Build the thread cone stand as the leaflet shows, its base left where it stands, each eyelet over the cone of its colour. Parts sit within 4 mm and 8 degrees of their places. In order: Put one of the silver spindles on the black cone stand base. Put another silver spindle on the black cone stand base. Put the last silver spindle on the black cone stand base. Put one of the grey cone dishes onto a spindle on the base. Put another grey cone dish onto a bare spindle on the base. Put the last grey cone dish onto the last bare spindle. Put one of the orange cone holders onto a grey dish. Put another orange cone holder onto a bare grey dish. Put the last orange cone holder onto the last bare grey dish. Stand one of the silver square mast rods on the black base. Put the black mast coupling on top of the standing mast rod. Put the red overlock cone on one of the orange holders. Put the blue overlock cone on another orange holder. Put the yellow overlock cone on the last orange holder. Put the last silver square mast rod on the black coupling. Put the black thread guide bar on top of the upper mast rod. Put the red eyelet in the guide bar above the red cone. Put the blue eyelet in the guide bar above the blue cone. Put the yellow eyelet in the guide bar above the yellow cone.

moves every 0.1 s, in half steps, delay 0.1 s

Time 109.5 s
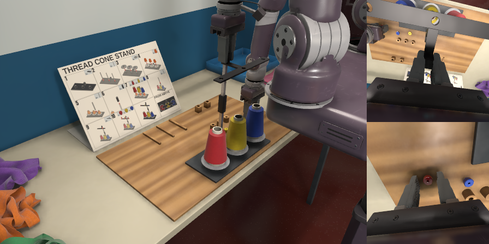C532 R564659516500600500429500430036e574533504 L528582468500600500430501429017e544474423

R501498498500500500475 L499500497500500500519
hold
L501500498
hold
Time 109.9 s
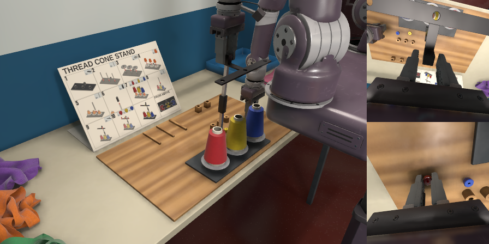C532 R564659516500600500429500429017e574533504 L528582468500600500430501429036e544474423

hold
R501478498502500501493 L502480496
R501454498502500501504 L500458496
R500424496500500500500 L488448483
